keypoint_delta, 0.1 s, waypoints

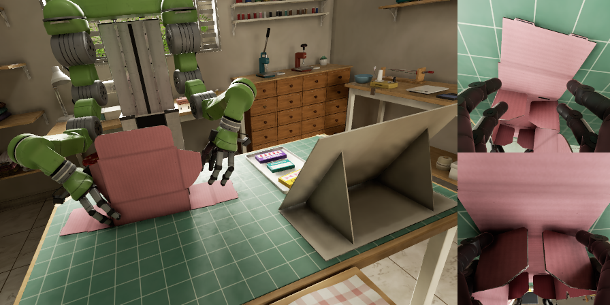R -374 426 630, 55 82 16, -28 0 96, 100, tips 18 -57 146, 18 59 146, -18 76 143, -18 -75 143. L -88 386 702, -43 89 -13, 42 7 -90, 79, tips 19 48 146, 18 -47 146, -18 -43 152, -18 40 151. Base. Camera 453, -4 41 91, 100 9 0

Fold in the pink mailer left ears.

R502510503501500496497501504t500500500i500502500m500496502r500504501 L495489502544518524504505485t500499500i500500500m500500500r500499500 B500500500
